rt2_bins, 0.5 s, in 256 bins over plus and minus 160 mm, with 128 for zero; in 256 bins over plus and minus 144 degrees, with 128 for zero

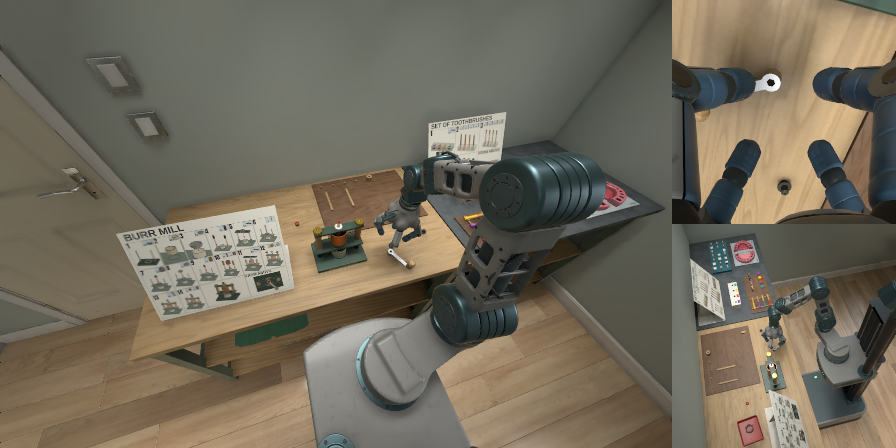R 419 -175 940, 7 5 -100, 86 -52 4, 62, tips 0 -41 157, 41 0 157, 0 41 157, -40 0 157. Base. Head -15 50. Camera 15 143 1561, 62 -17 -76, -26 -97 0

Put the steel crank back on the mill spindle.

0 127 124 91 127 127 140 156 128 128 128 128 128 128 128 128 128 128 128 128 128 128 128 128 128
